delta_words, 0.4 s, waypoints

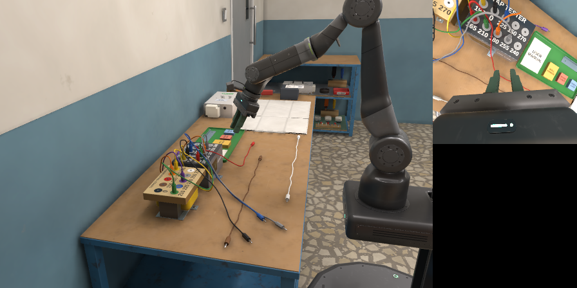R 56 451 1260, -41 91 5, -30 -19 94, 23. Base. Camera 628, -1 38 93, 100 3 0

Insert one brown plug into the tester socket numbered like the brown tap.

R right 37 down 20 away 2 tipaway 15 ccw 14 tipright 18 B500500500
